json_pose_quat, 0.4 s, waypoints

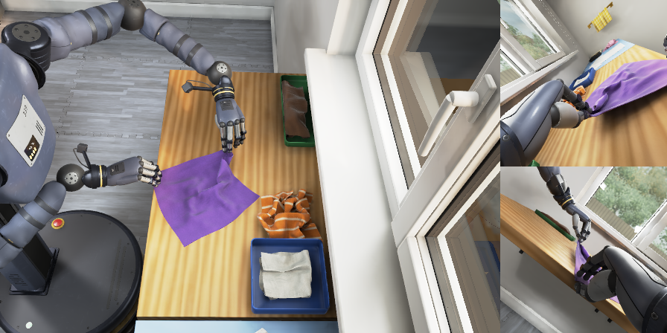R 357 82 766, 62 17 -76, 74 20 65, 11, tips 15 34 124, 21 59 126, 4 60 126, -12 58 122, -28 59 109. L 566 157 816, 12 -53 -84, -19 82 -54, 0, tips 13 -46 123, 22 -51 126, 9 -53 128, -11 -43 120, -28 -49 109. Base. Camera 577 -668 1846, 4 59 -80, 100 0 5
{"right": {"position": [0.357, 0.082, 0.766], "rotation": [0.207, 0.570, 0.747, 0.274], "gripper": 0.011, "thumb": [0.015, 0.034, 0.124], "index": [0.021, 0.059, 0.126], "middle": [0.004, 0.060, 0.126], "ring": [-0.012, 0.058, 0.122], "little": [-0.028, 0.059, 0.109]}, "left": {"position": [0.566, 0.157, 0.816], "rotation": [0.030, -0.107, 0.953, -0.280], "gripper": 0.000, "thumb": [0.013, -0.046, 0.123], "index": [0.022, -0.051, 0.126], "middle": [0.009, -0.053, 0.128], "ring": [-0.011, -0.043, 0.120], "little": [-0.028, -0.049, 0.109]}, "base": [0.000, 0.000, 0.000]}

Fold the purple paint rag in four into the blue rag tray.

{"right": {"position": [0.354, 0.081, 0.766], "rotation": [0.206, 0.570, 0.747, 0.273], "gripper": 0.000, "thumb": [0.014, 0.040, 0.124], "index": [0.021, 0.048, 0.125], "middle": [0.004, 0.052, 0.125], "ring": [-0.012, 0.049, 0.122], "little": [-0.027, 0.050, 0.110]}, "left": {"rotation": [0.030, -0.107, 0.954, -0.280], "thumb": [0.020, -0.081, 0.102], "index": [0.018, -0.027, 0.114], "middle": [0.005, -0.038, 0.119]}, "base": [0.000, 0.000, 0.001]}
